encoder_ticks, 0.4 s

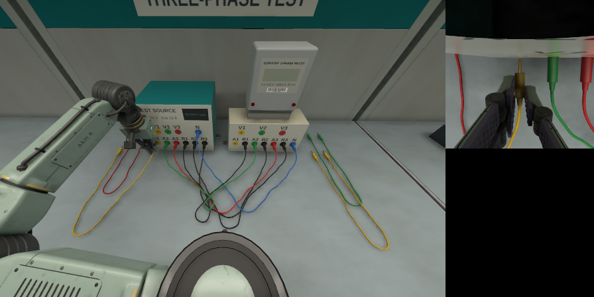R joints -90 95 74 107 -96 -93 -17, 649 276 65, 20 0 -98, -2 -100 0, 11. Torso joints 595. Base. Head 0 46. Camera 237 0 486, 70 0 -72, 0 -100 0
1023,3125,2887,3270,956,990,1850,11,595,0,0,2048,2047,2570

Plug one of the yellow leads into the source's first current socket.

1053,3127,2891,3236,964,991,1854,0,595,0,0,2048,2047,2570
